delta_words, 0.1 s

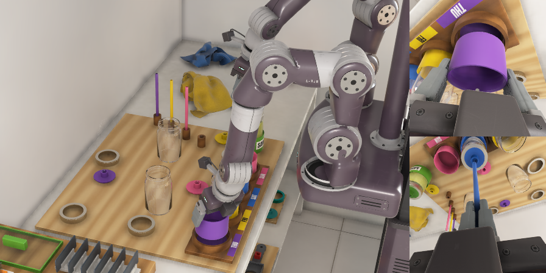R 108 865 1579, -23 96 14, -51 0 -86, 9. L 44 1102 1369, -21 90 37, -88 -1 -48, 85. Base. Camera 1211, 1 53 85, 100 -2 0

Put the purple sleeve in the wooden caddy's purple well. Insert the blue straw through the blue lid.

R down 9 near 3 cw 1 close 3 L down 3 close 8 B500500500
